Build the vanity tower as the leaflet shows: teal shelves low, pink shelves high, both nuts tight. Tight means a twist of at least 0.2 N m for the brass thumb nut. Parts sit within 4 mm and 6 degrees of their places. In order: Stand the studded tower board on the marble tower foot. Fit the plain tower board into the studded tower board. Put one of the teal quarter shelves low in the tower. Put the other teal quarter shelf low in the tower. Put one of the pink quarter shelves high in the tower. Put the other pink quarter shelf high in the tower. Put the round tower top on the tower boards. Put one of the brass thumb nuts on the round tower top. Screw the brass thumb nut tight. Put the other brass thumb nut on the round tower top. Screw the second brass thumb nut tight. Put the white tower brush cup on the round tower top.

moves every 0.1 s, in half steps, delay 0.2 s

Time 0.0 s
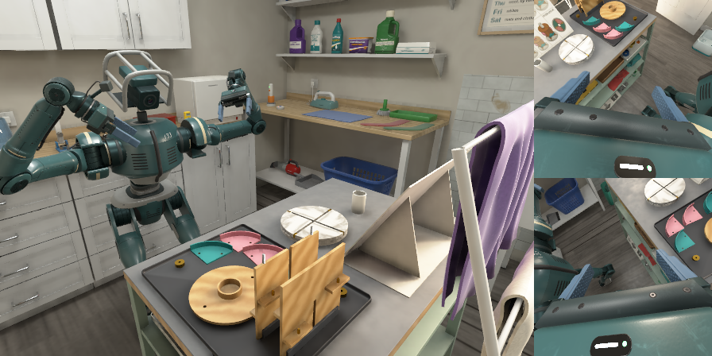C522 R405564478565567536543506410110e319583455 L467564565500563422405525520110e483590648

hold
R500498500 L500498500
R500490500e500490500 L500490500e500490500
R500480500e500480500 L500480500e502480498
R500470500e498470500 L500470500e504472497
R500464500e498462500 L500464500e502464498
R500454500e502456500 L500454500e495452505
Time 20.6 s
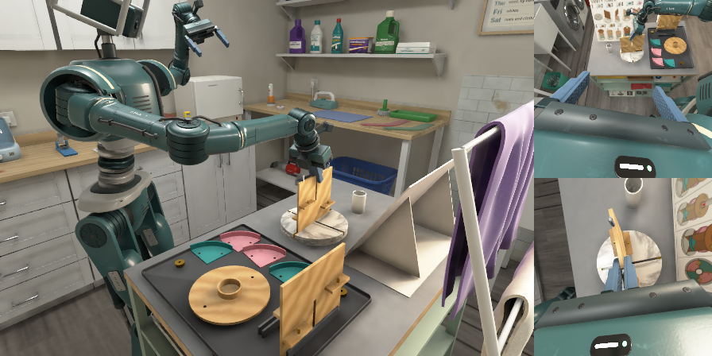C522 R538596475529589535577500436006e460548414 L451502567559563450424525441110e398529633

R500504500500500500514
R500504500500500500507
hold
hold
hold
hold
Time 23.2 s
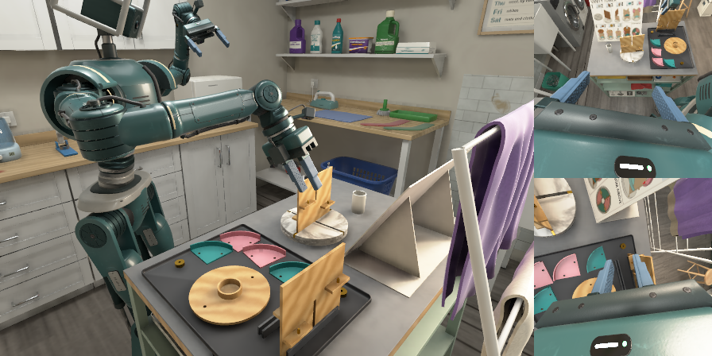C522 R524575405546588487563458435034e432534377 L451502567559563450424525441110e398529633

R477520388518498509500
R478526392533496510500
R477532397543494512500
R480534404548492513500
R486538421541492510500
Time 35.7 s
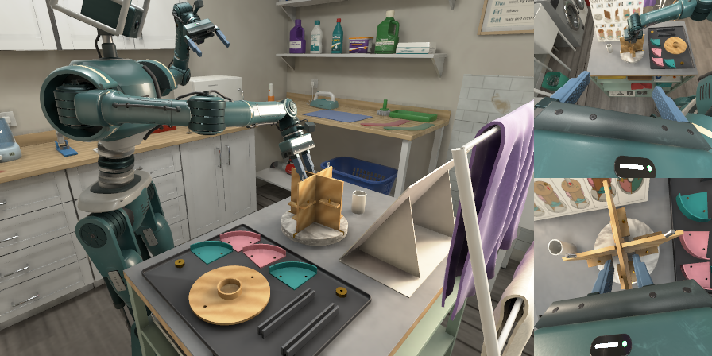C522 R531594478534589470436498423034e467536435 L451502567559563450424525441110e398529633

R479450496494478509488
R485464475488458519500
R487476456483440526500
R490482443482426530500
R489484437482420532500
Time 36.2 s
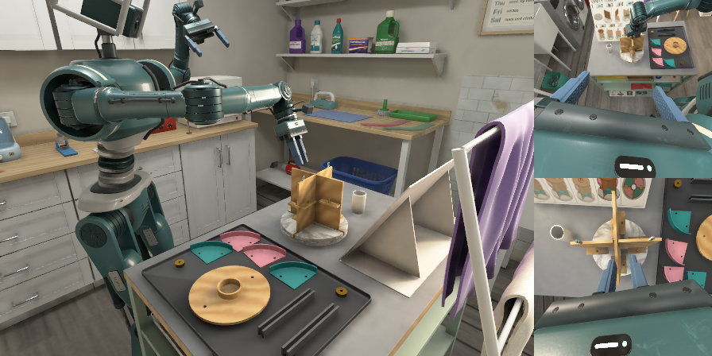C522 R526583474531591472461485409022e466529428 L451502567559563450424525441110e398529633

R491484435482420530500
R491486435482418530500
R491488436483416528500
R492494438485414528500
R493510444485414528500
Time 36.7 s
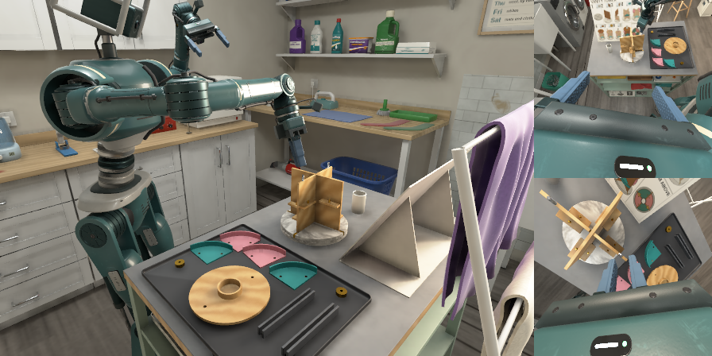C522 R523579457524594478537470412022e461525412 L451502567559563450424525441110e398529633

R492528451487414525500
R493544456489414525500
R494552460491414524500
R494558462490414522500
R494558462492412520500
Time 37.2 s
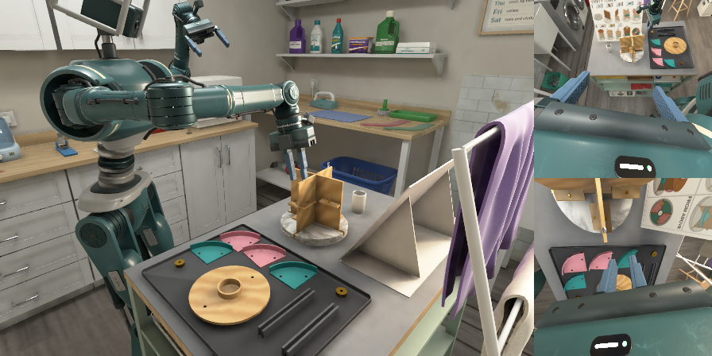C522 R521586445517597484593479469022e456528403 L451502567559563450424525441110e398529633

R493556465494412520500
R494556462496412519500
R494558462498412519500
R494558460499412516500
R494556462501410514500
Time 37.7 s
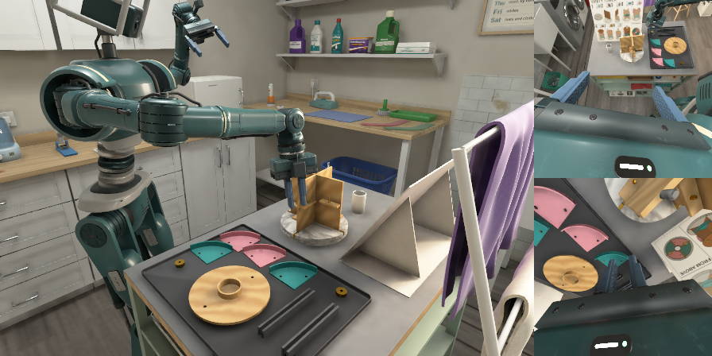C522 R520602435509599490589497546022e453535398 L451502567559563450424525441110e398529633

R494556462501410514500
R493556465501412514500
R493556465502414512500e495520497
R496556468504426507500e496520499
R497554474503442505500
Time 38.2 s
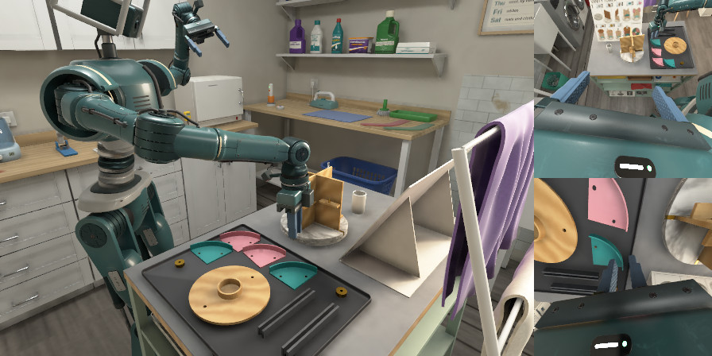C522 R518617425501600496528503596022e451542396 L451502567559563450424525441110e398529633

R498544488503464504500
R499530496500484502500
R500516498
R500506498500500500500
hold
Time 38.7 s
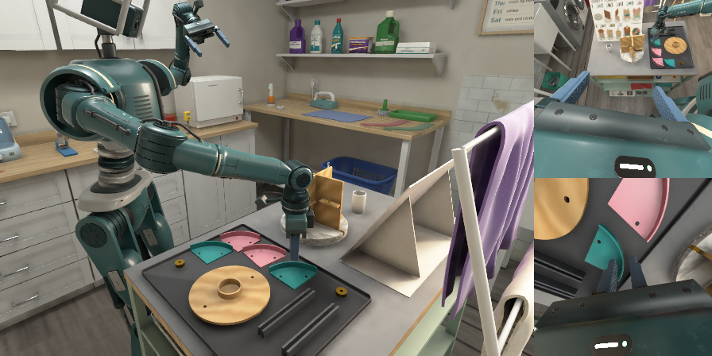C522 R517627422499600498499502600022e451546397 L451502567559563450424525441110e398529633

R500498500
hold
R500504500
R500512498502500500500
R498524498
R498530498502500500500
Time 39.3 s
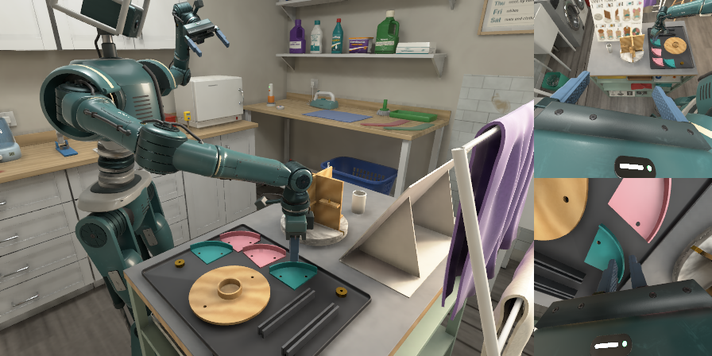C522 R517628421499600499500501600022e451547397 L451502567559563450424525441110e398529633

R498528500
R500520500
hold
hold
hold
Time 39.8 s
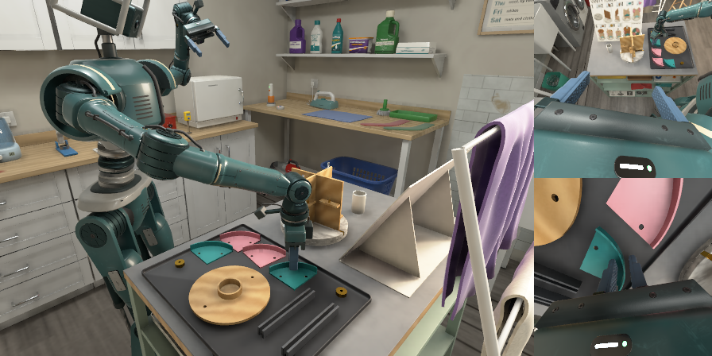C522 R517634421499600500500500600022e451550398 L451502567559563450424525441110e398529633

R500500500500500500478
hold
hold
hold
hold
hold
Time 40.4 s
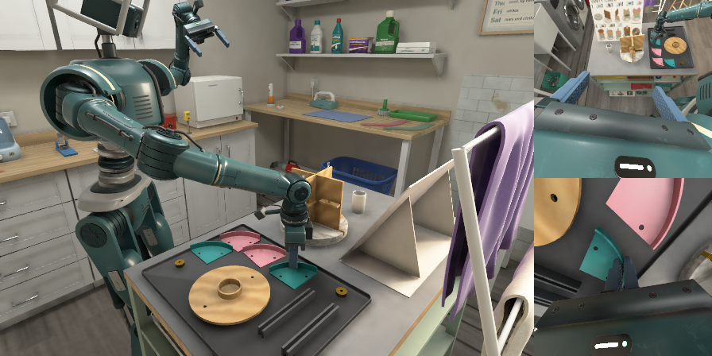C522 R517634421499600500500500600003e451550398 L451502567559563450424525441110e398529633

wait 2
R500490500
R498476500
R496460503500510500500
R493452506500522500500
R488452513500546500500
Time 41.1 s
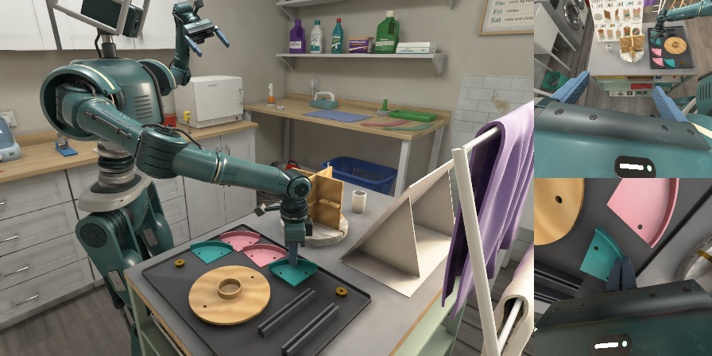C522 R516629422499600500502500600002e451548396 L451502567559563450424525441110e398529633

R482458520500566500500
R476464523500580502500
R475466526500586502500
R474468524500588500500
R475468526500590500500e491482487
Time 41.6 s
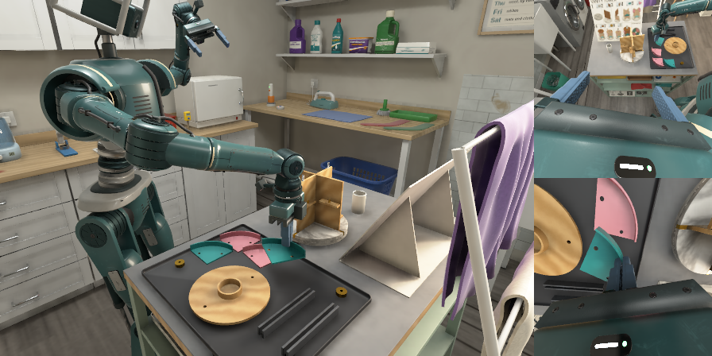C522 R512618426499600500558501582002e448542392 L451502567559563450424525441110e398529633

R475466526500592500500e494478489 Le496498501
R475466526500590500500
R473468526500590502500
R474468524502590502500
R475468526500590500500
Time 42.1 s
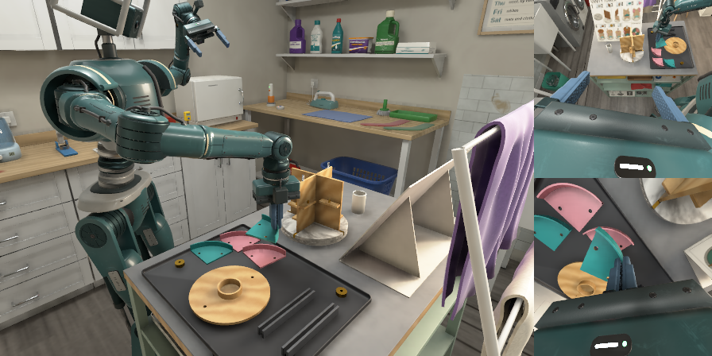C522 R505610433499600500599501514002e446538389 L451502567559563450424525441110e398529633

R475468526500590500500
R475468526500592500500
R474468524500590502500e500482498
R479472527500590502500
R486480531500590502500
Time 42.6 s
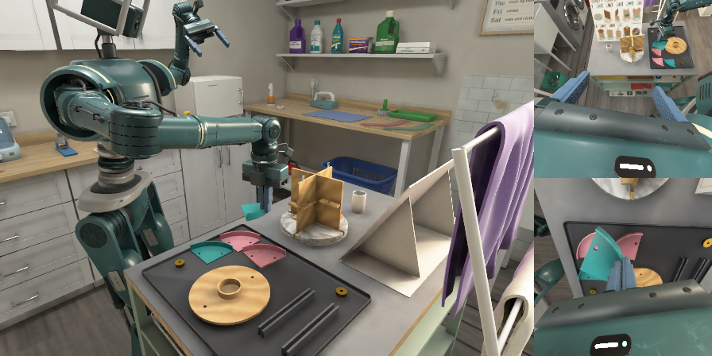C522 R498601440500600500578500437002e445535387 L451502567559563450424525441110e398529633

R497490535500590500500
R508500539500590500500
R517508542500590500500
R519510543500590500500
R519512543500590500500e528502537
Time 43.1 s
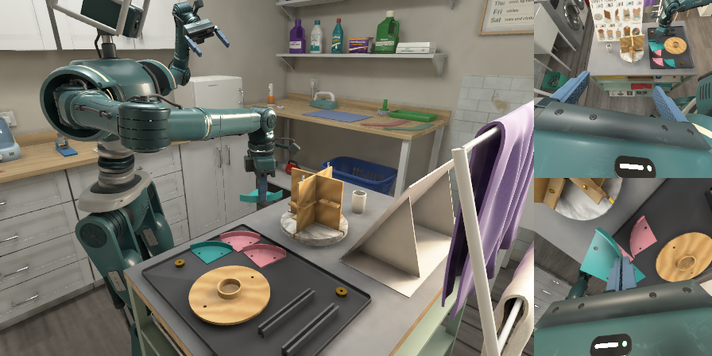C522 R498599449499600500507500400002e449534392 L451502567559563450424525441110e398529633

R519512543500590500500
R521510541500590500500
R521512541500590500500
R519512543500590500500
R519512543500588500500
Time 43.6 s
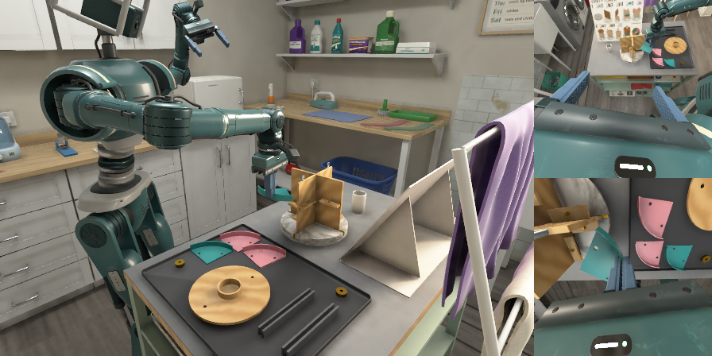C522 R503602460499600500432499427002e456536403 L451502567559563450424525441110e398529633

R521514541500582500500
R521520534500572500500
R521528524500550500500
R519532514502528500500
R515528505502512498500
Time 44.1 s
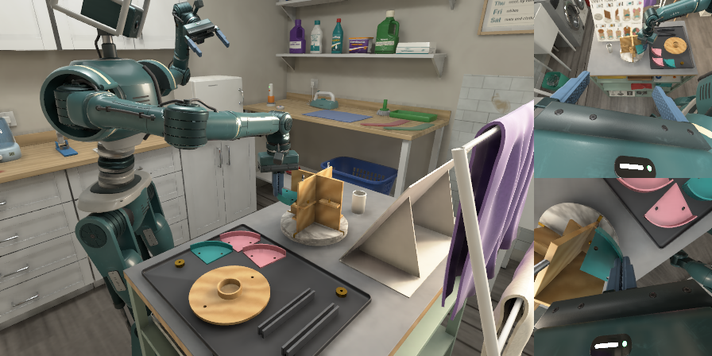C522 R509607470499600500401499485002e461540413 L451502567559563450424525440110e398529633

R511520502500504498500
R506510501
hold
hold
hold
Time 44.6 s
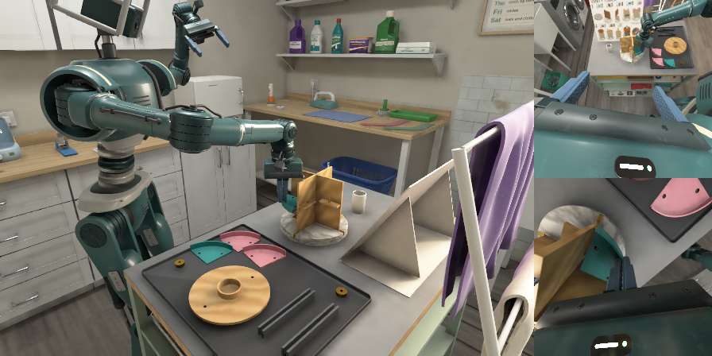C522 R511612471500600500400500490002e462542415 L451502567559563450424525441110e398529633

R502500500
R504502501
R509504502
R511504502498500500500
R510504500
R508506500
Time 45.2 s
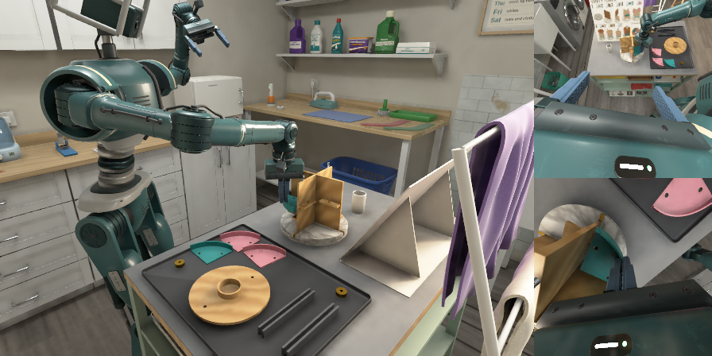C522 R513612471499600500400499490002e462542417 L451502567559563450424525441110e398529633

R506508501
R502510502
R502514500
R500516500
R500514500
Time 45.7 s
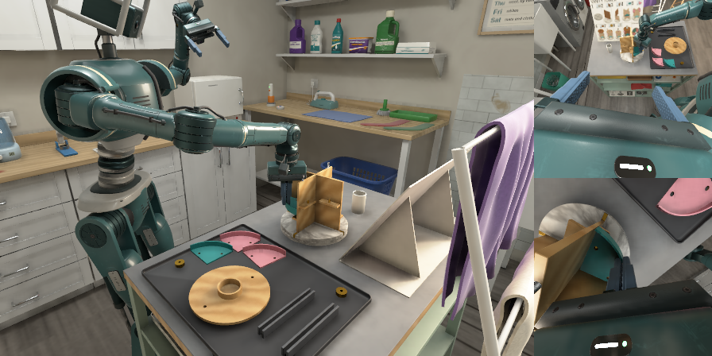C522 R514615471499600499400499490002e463544419 L451502567559563450424525441110e398529633

R500512498
hold
hold
hold
R500500500500500502520
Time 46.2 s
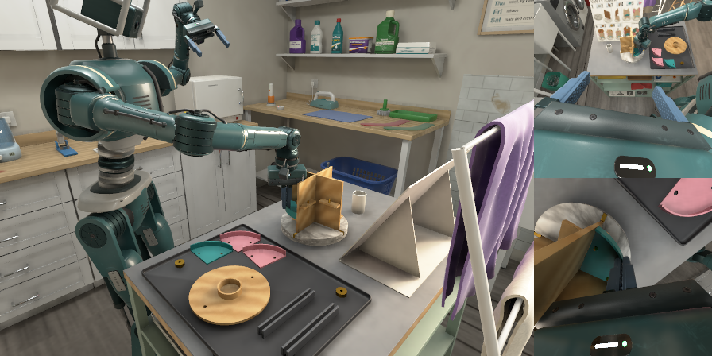C522 R514617471499600500400499490002e463545419 L451502567559563450424525441110e398529633

hold
hold
hold
hold
hold
hold
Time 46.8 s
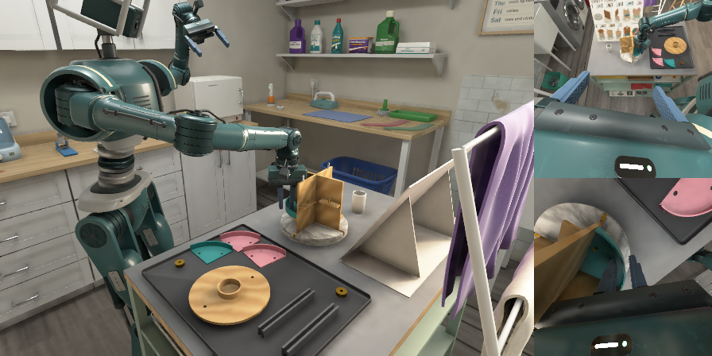C522 R514617471498600500400498490022e463545419 L451502567559563450424525441110e398529633

hold
R500490500
R498478500
R493462497
R485454497500496500500
R474456493500480500500
R465470489500462502500
R464484485500442502500e487482464
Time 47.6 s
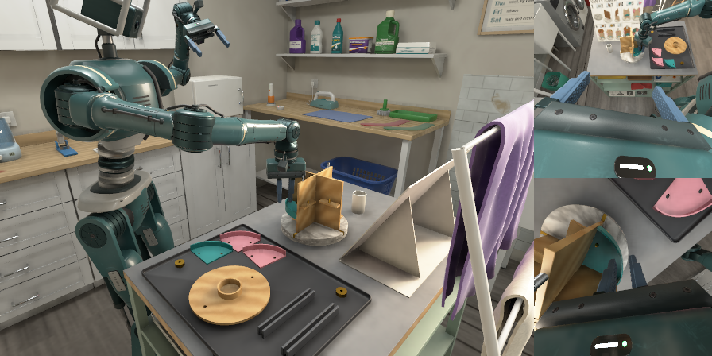C522 R512609471499600500401499488022e462540415 L451502567559563450424525441110e398529633

R464494483500424500500
R464498483500414500500
R464500483500412502500
R463502481500410502500
R465502481502410500500
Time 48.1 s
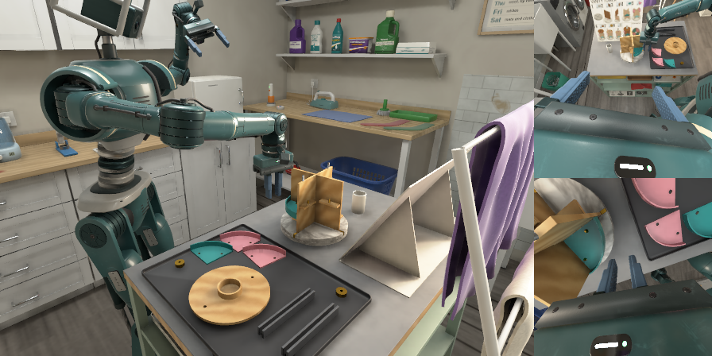C522 R502606467499600499427499432022e458538406 L451502567559563450424525441110e397528633

R465500481502410500500
R465500481500410500500
R465500481500410500500e485488475
R464500483500410502500
R466500482500412502500
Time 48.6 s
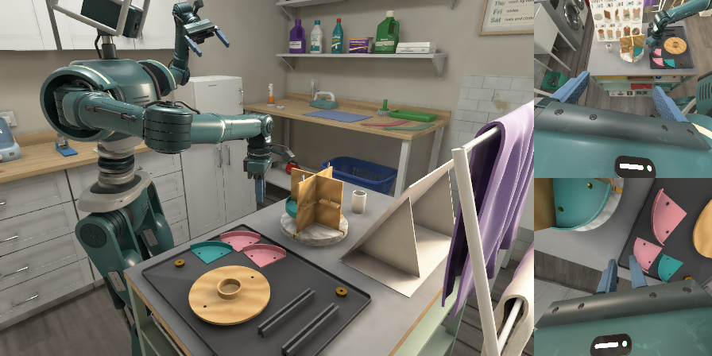C522 R493606461499600499500499400022e454537398 L451502567559563450424525441110e397528633

R465504481500410500500
R466510482500410500500
R468514484500412500500
R470516484500412502500
R468518484500410502500
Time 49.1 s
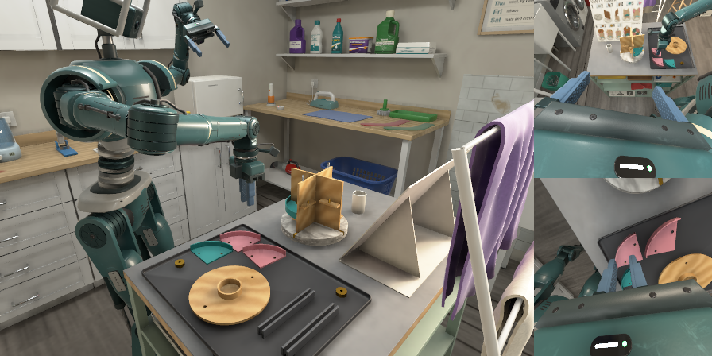C522 R484607457499600499573500431022e449536392 L451502567559563450424525441110e397528633

R468520482500410500500e484496483
R470520484500410500500
R470520484500410500500
R468522484500410502500
R470520484500412502500
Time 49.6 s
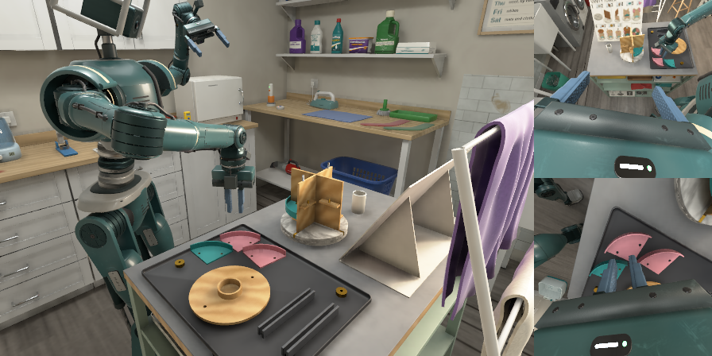C522 R476612453499600499600501506022e444537387 L451502567559563450424525441110e398529633

R470520484500410502500
R468520484500410500500e482498483
R470520484500410500500e485496487
R470520484500412502500e485498487
R470522484500414502500e485498487
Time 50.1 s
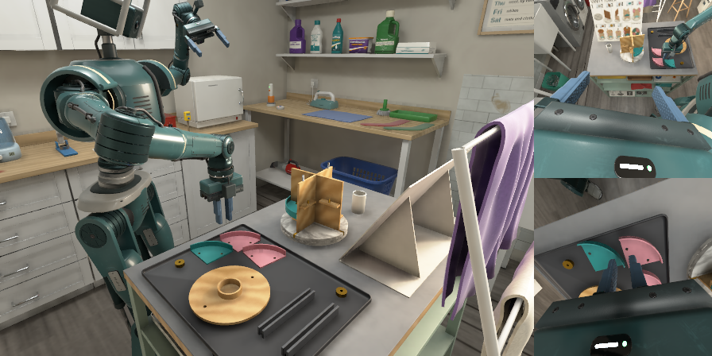C522 R467617448499600499564501577022e440537383 L451502567559563450424525441110e398529633

R475526487500428500500
R482530489500444500500
R489530494500466500500
R495524497500486500500
R498514500500496500500
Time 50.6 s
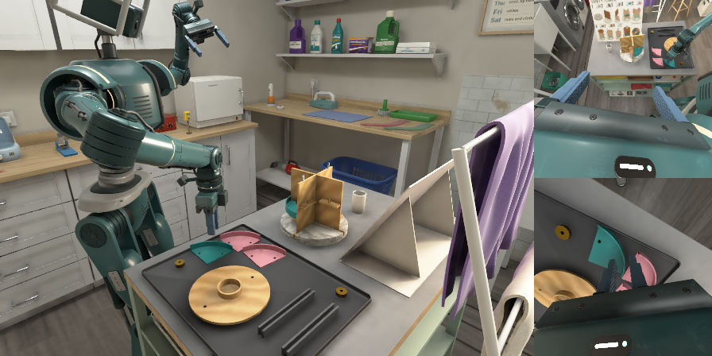C522 R461624445499600499504501600022e437538381 L451502567559563450424525441110e398529633

hold
hold
hold
R502506500
R502512500502500500500
R500522502
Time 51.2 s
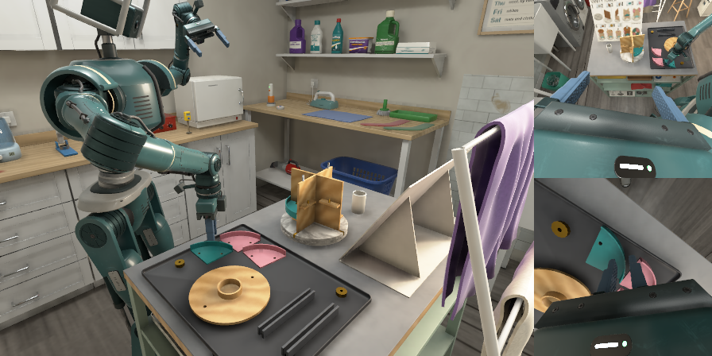C522 R461627445499600499501501600022e438539381 L451502567559563450424525441110e398529633

R500528502
R500526502
R500520500
hold
hold
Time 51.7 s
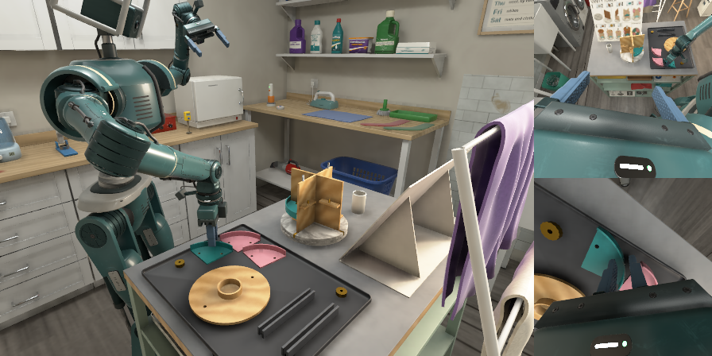C522 R461633445499600500501500600022e438542382 L451502567559563450424525441110e398529633

R500500500
R500500500502500500478
hold
hold
hold
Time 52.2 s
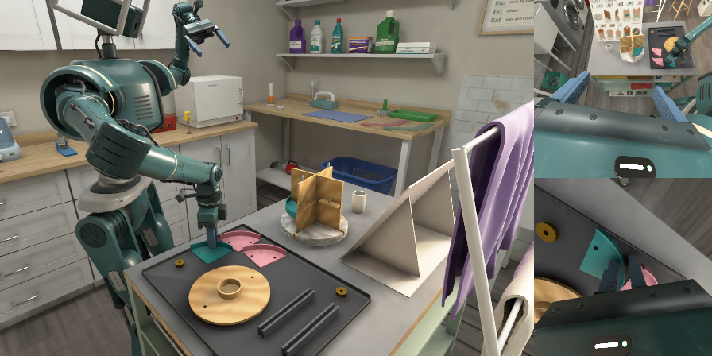C522 R461633445500600501501499600011e438543382 L451502567559563450424525441110e398529633

hold
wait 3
R500492500
R500480500500502500500
R500464500500506498500
R500452498501514494500
